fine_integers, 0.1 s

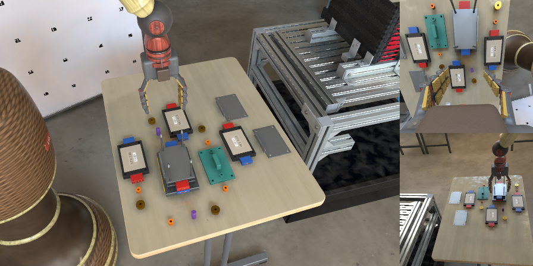R 557 7 870, 1 1 -100, -100 -8 -1, 92. Camera 512 -713 1538, 14 66 -74, 98 -20 1
55663,693,86987,-23018,21162,-49,9151

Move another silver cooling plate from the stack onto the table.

54380,-4681,86832,-23017,21319,-57,9152
